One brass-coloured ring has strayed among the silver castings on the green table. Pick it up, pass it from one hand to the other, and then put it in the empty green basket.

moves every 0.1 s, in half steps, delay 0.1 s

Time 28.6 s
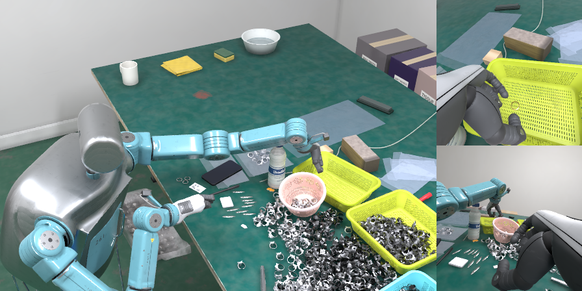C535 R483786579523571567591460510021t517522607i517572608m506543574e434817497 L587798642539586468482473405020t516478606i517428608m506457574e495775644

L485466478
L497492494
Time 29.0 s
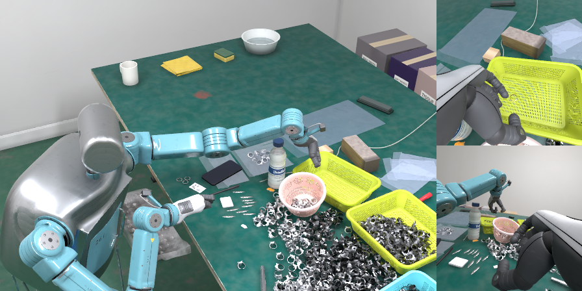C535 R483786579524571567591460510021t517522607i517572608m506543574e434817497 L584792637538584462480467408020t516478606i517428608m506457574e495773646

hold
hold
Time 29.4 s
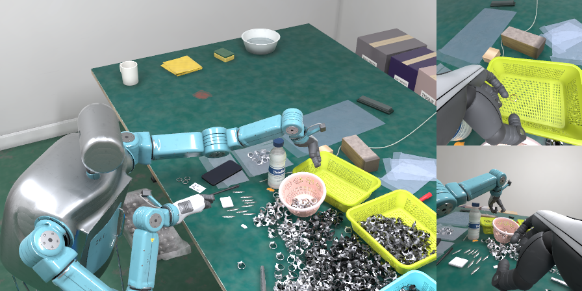C535 R483786579524571567591460510021t517522607i517572608m506543574e434817497 L584792637538584462480467408020t516478606i517428608m506457574e495773646

hold
hold
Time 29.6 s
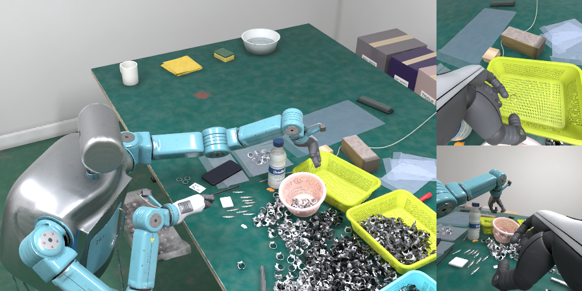C535 R483786579524571567591460510021t517522607i517572608m506543574e434817497 L584792637538584462480467408020t516478606i517428608m506457574e495773646

hold
hold
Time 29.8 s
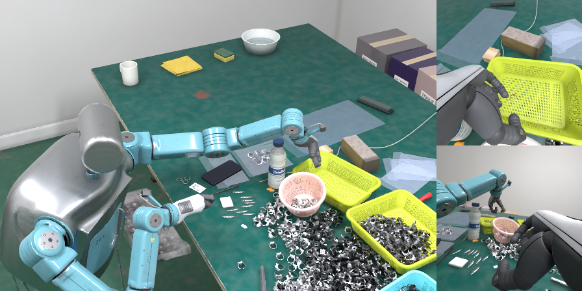C535 R483786579524571567591460510021t517522607i517572608m506543574e434817497 L584792637538584462480467408020t516478606i517428608m506457574e495773646

done
